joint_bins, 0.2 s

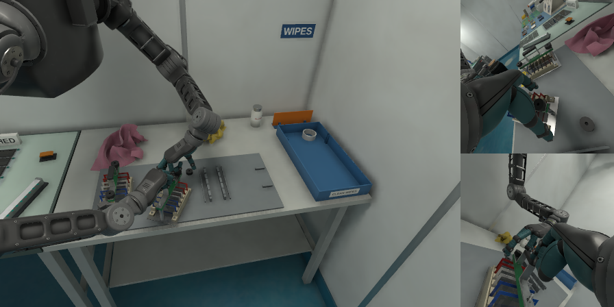R joints -25 49 -31 111 151 -29 -134, 284 -96 932, 31 64 -70, 30 64 71, 0, tips 21 44 81, 22 48 125, 6 44 74, -10 40 66. L joints 35 21 -71 92 76 -87 -92, 299 -2 899, 1 0 -100, 90 43 1, 96, tips 15 12 123, 24 -101 126, 7 -106 125, -10 -40 66. Torso joints 519. Base. Camera 484 -707 1568, 0 78 -63, 100 5 5

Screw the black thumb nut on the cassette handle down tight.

129 128 128 127 129 126 129 0 128 128 128 128 128 128 128 128 128 128 128 128 128 127 128 127 128 128 128 232 128 117 129 128 137 129 129 136 128 128 128 128 128 128 128 128
